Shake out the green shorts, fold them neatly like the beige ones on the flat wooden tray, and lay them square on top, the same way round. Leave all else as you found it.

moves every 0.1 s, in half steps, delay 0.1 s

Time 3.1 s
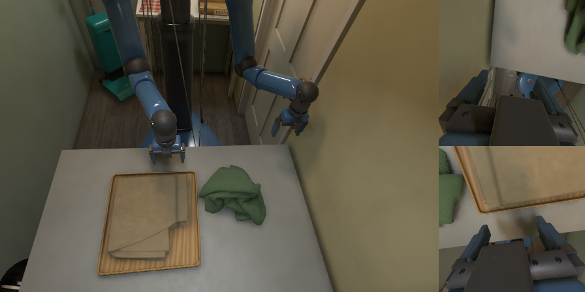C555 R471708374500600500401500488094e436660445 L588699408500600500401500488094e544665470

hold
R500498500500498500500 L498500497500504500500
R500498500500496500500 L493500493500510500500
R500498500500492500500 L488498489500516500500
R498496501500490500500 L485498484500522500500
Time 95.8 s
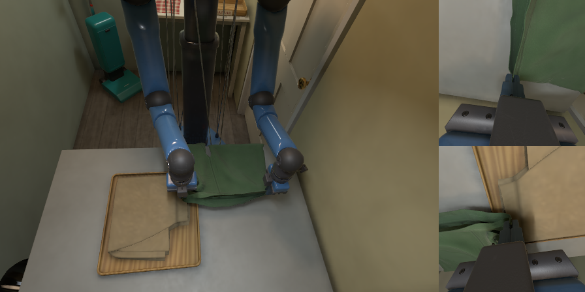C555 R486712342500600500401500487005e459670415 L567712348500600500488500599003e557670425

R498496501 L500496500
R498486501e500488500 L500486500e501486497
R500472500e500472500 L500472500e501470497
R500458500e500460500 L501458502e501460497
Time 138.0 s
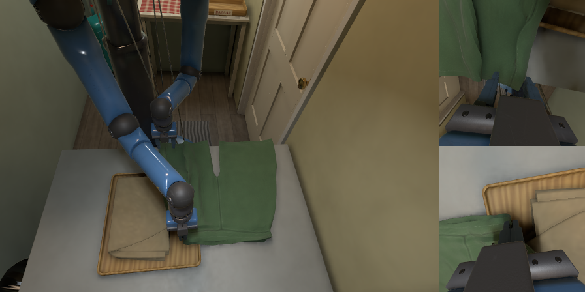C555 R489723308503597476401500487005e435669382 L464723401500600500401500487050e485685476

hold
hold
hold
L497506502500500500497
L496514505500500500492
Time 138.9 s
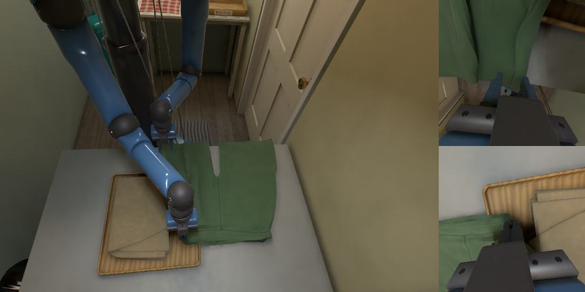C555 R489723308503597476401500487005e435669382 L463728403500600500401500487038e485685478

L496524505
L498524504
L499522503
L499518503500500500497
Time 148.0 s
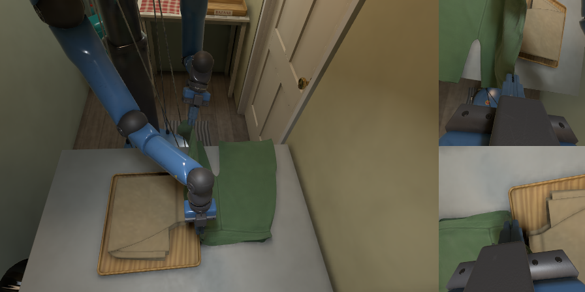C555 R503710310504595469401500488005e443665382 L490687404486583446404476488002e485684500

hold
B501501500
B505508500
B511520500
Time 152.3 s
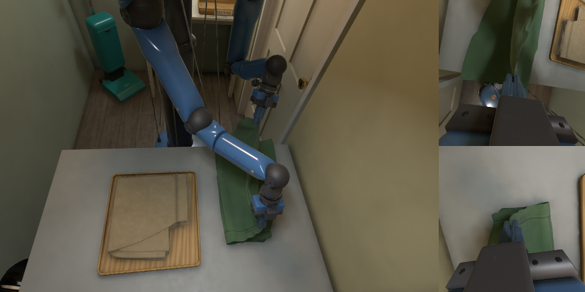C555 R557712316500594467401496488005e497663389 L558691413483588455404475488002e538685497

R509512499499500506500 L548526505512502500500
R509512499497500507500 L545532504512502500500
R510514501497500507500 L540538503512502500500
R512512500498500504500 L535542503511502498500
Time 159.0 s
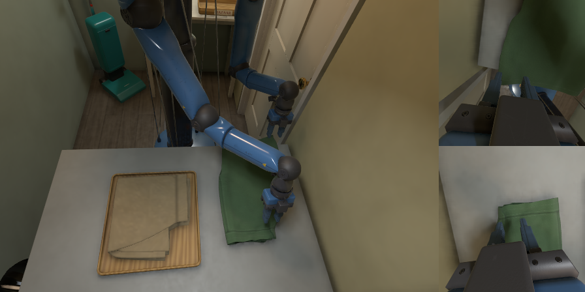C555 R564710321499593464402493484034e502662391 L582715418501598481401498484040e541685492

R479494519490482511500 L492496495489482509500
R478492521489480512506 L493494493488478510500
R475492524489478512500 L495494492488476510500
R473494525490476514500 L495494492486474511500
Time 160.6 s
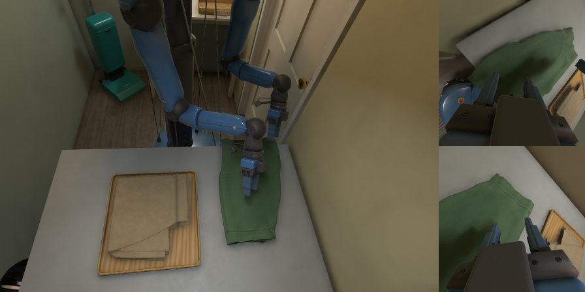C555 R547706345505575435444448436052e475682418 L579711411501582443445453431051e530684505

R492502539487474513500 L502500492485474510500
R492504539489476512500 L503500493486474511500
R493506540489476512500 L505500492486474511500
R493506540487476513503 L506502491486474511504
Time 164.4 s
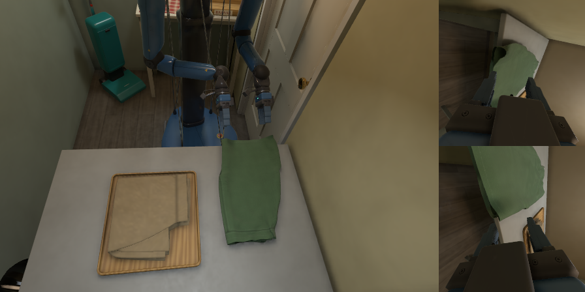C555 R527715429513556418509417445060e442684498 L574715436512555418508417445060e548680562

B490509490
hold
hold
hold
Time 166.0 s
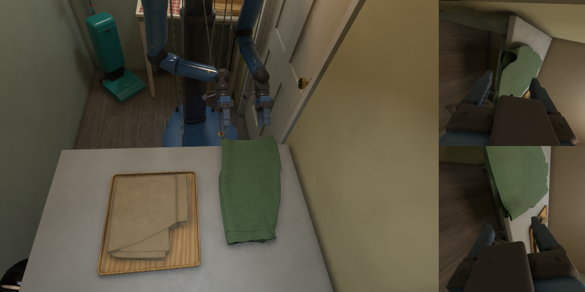C555 R528723431511554417507416446076e445685502 L575723437511554417507416446077e549681563

R511542491497500499500 L508542487497500499500
R510540486497500499500 L508540483
R508534476 L508534476497502499500
R508526468497500499503 L508526468
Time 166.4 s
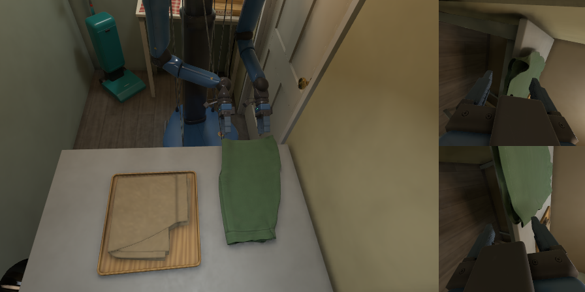C555 R531732428511552415506415448076e449685501 L577732433511552416507415448077e549682558

R506516461 L508514461497500499500
R506504458497500499500 L505504456
R503500465 L504500462
R504498473 L503500472498500501500
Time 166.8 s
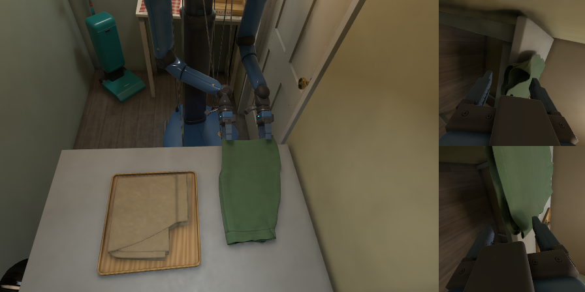C555 R532735419511550414506414450079e454685499 L579735423511551415506414450077e552684548

R500500486 L502498484
hold
hold
L499500503
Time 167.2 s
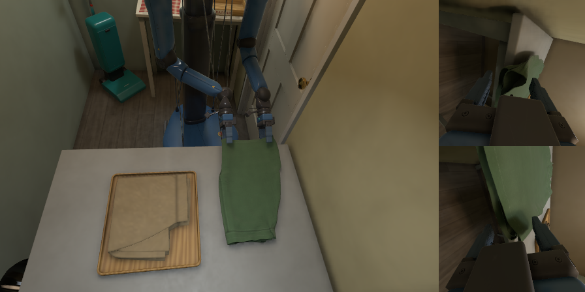C555 R532735417511550414506414450079e455685499 L579735421511550414507413450077e553685546

R500498500500500500491 L500500500500500500494
R501498497 L501500497
R501500494500500500482 L501500494500500500485
R501500494 L501498494
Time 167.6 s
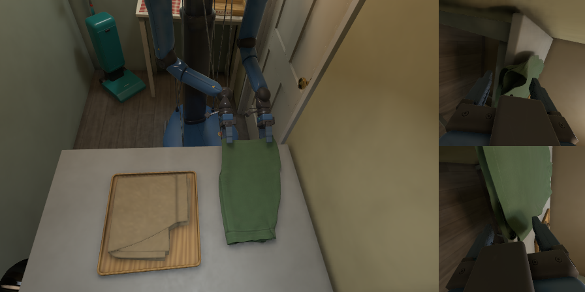C555 R532735416511550414506414450065e456685499 L579735421511550414507413450063e553685546

R501498494500500500487 L500498496500500500490
R501496494 L500498496
R501496497500500500490 L501498497500500500491
hold
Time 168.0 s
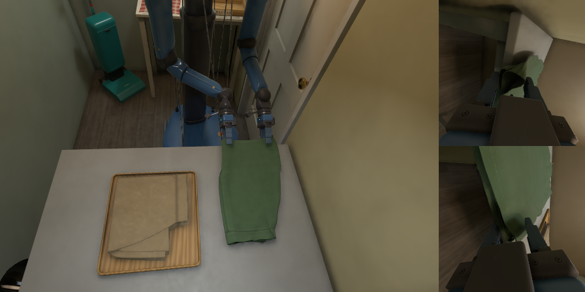C555 R533735415511550414506414450045e456685498 L579735420511550414507413450046e553685545

R500498500500500500492 L500496500500500500491
R500496500 L500494500
R500494500500500500490 L500494500499500498490
R498494501 L500494500
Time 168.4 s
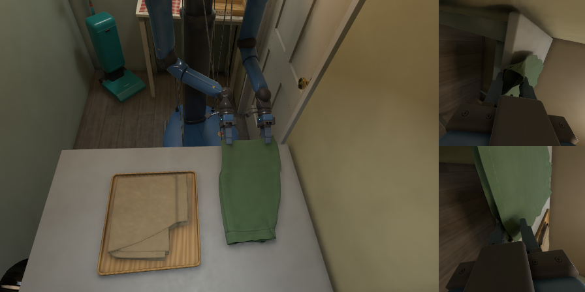C555 R533734415511550414506414450024e456685498 L579734420511550414506413451025e553685545

R498496501500500500492 L498496501500500500490
L500496500501500502490
R500498500500500500492 L500498500500500500494
R502496499 L500498500
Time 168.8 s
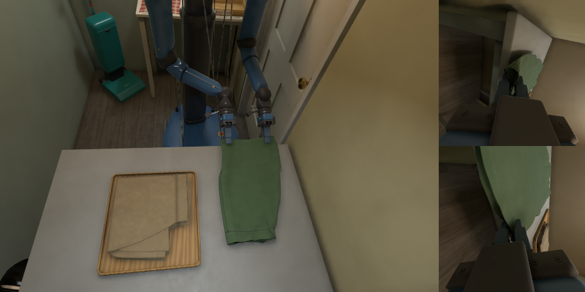C555 R533733416511551414506414450008e456685498 L579733420511550414506413451015e553685545

L500498500500500500493
R501498497
hold
hold
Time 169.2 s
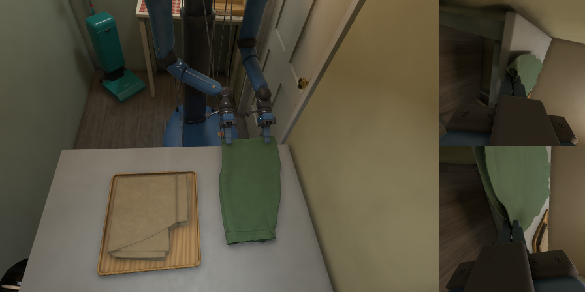C555 R533733415511551414506414450008e456685498 L579733420511550414506413451007e553685546

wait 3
R498494508 L500494507503500501500
R498488516506500501500 L498488516506500501500
R498482523508500502500 L496482524507500500500
R496478527508500502500 L496478527510500501500
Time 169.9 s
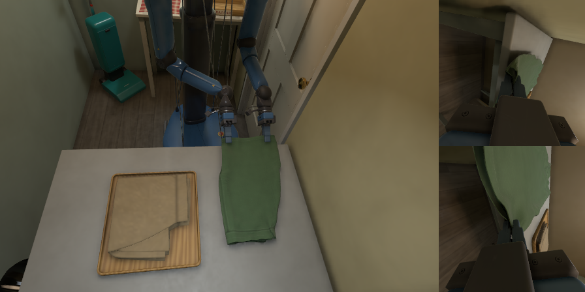C555 R533732417511552415506415448008e455685499 L579732421511552415507414449007e553685547

R495474529510500501500 L495472529510500501500
R496470531510500501500 L496470531510500501500
R496470531510500501500 L496470531511500502500
R496470531511500502500 L496470531511500502500
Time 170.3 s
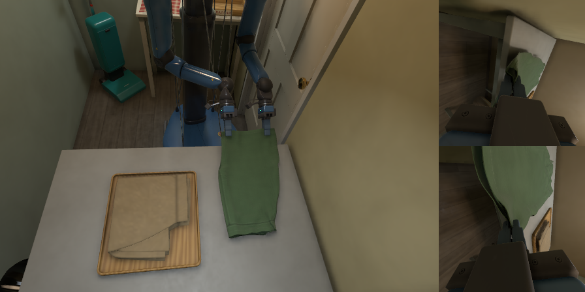C555 R532726423510558419507419442008e452685500 L578726428510558419507418443007e551684552

R497468528511500502500 L497468528510500501500
R496466527510500501500 L497466528510500501500
R496466527510500501500 L496466527511500502500
R496466527511500502500 L497466525511500502500
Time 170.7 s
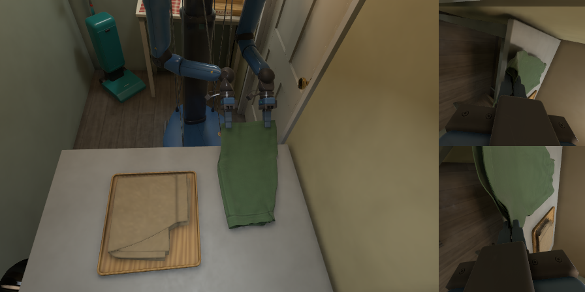C555 R531719429510565424508424436008e450685501 L577719434510564424508424436007e550683556

R497466525511500502500 L497464525510500501500
R496464524510502501500 L496464524510500501500
R498462523510502501500 L497464521510500501500
R499462520511500502500 L499462520510500501500
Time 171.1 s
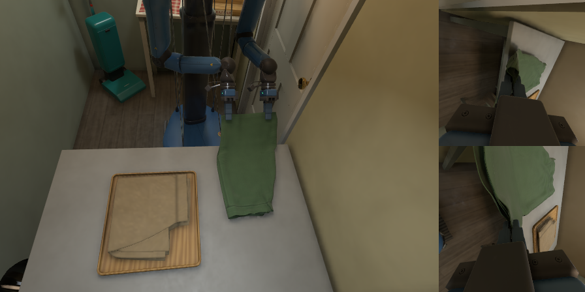C555 R530712435509571430509429430007e450685500 L576711440509570430509429430007e550682557

R498462518511500502500 L499462520511500502500
R498460518510500501500 L498462518511500502500
R496462517508500502500 L498462516510500501500
R497466514508500502500 L499466513510500501500
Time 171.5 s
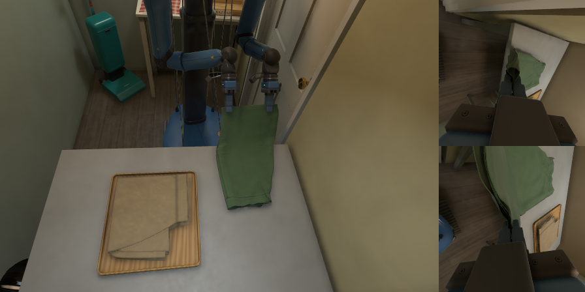C555 R529702440508577437510436424007e454685499 L576702445508577436510436424007e550683554

R499472510507500500500 L498472511507500500500
R500480507506500501500 L498478508506500501500
R500488504 L499488503
hold
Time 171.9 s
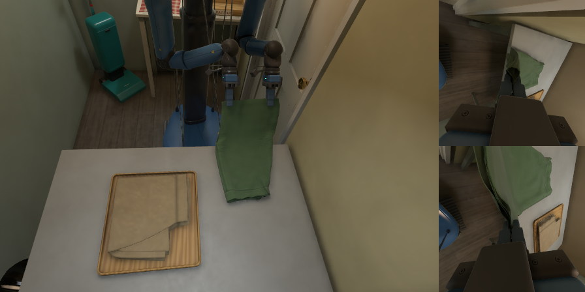C555 R529697442508580440511440421007e456685498 L576696447507580440510440421007e551684551

hold
hold
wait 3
R500492504500502500500 L500492504
R500484512500504500500 L503486508499502498500
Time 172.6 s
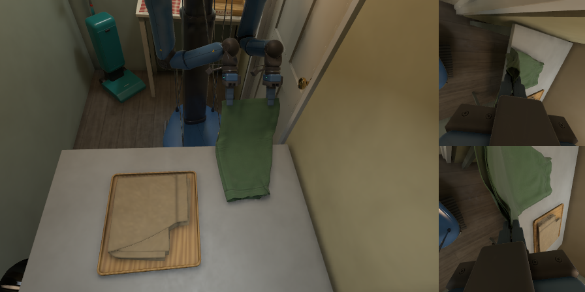C555 R529696442508580440510440421007e457685498 L576696447507580440510440421007e551684551

R503478515499504498500 L504482509499504498500
R503476515497504499500 L504478509498504501500
R501476516498504501500 L504478509498504501500
R503478515498504501500 L504478509499504498500
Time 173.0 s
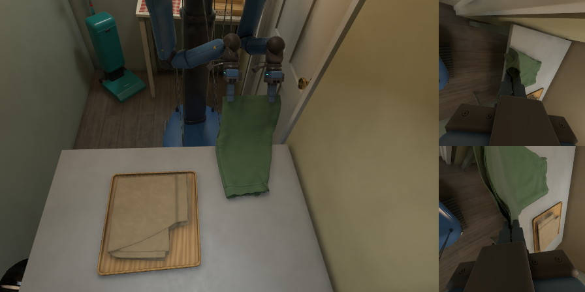C555 R530692445506579439508439421007e460685498 L576692449506579439508439421007e550684551

R503478515 L503480508499504498500
R501482513500502500500 L502484506
R500490507500502500500 L500490504
hold
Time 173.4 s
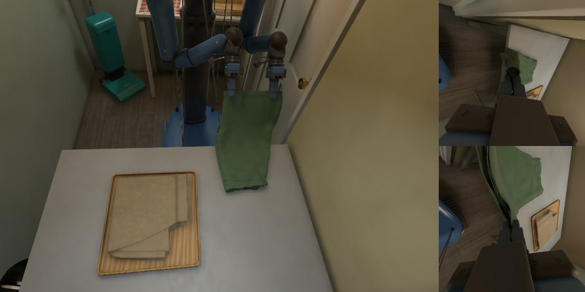C555 R530688448505579439506439421007e462685498 L577689450505579439506439421007e550684550

R500498500
hold
hold
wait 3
R500500493 L497498499
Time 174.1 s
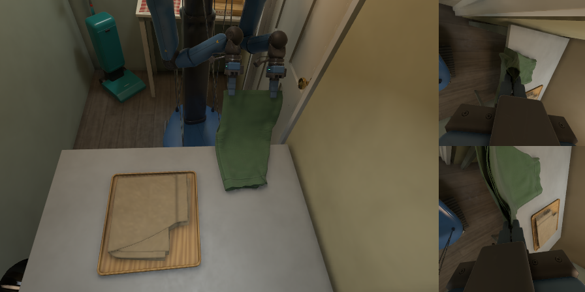C555 R530688448505579439506439421007e462685497 L577689450505579439506439421007e550684550

R498500482503498501500 L496496498503498501500
R496498476506496501500 L495496496506496501500
R499498472506496501495 L496496493506496501500
R500500467507494500500 L496498491507494500500
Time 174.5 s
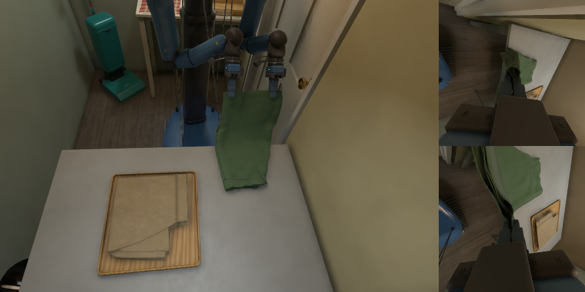C555 R530688445505580441507440420007e463685497 L576688450506580441508440420007e551684548

R501502461507494500500 L497498485508494502500
R503500457508494502500 L501500480508494502500
R505500456510494501500 L504500476510494501500
R507504455513496501500 L505502468513496501500
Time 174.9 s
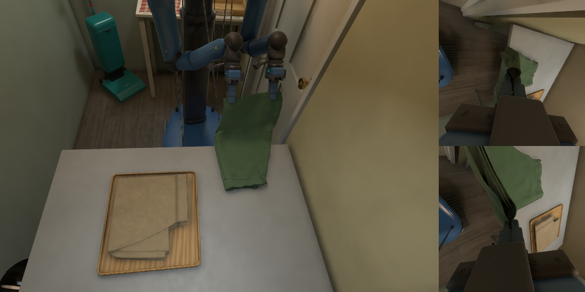C555 R530688436507584446511445417005e466684494 L576688447507584446512445417007e554685541

R508506457514496503500 L507504460514498503500
R509506459511496502500 L509504456513498501500
R507506460511498502500 L509506456513498501500
R508506461511498502500 L509508459511496502500
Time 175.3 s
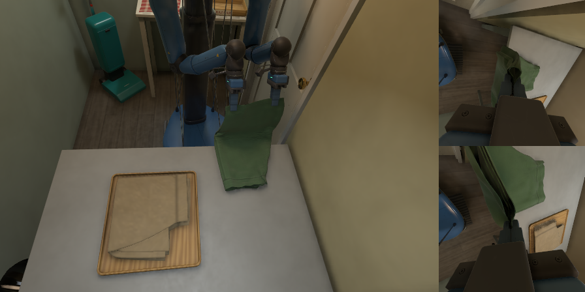C555 R532689426508589455515455412005e473682486 L578689437508589456515455412007e559684524

R510508460513498501500 L509508459511496502500
R509512459513498501500 L508510457513498501500
R508514457514498503500 L508514457514498503500
R507518460514498503500 L509518459514498503500
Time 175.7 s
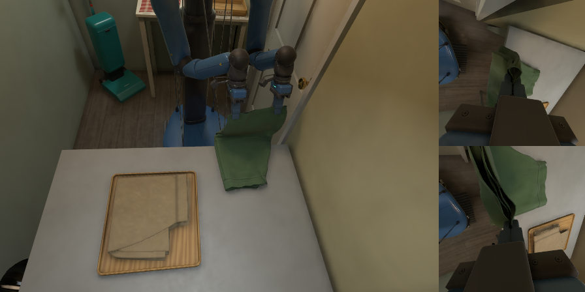C555 R534692417507593465517464408005e479679479 L579692428507593465517464408007e561682511

R508520461513498501500 L510520460513498501500
R508520461511498502500 L508520461511498502500
R508520461512498504500 L508522461512498504500
R508524464514498503500 L509524463514498503500
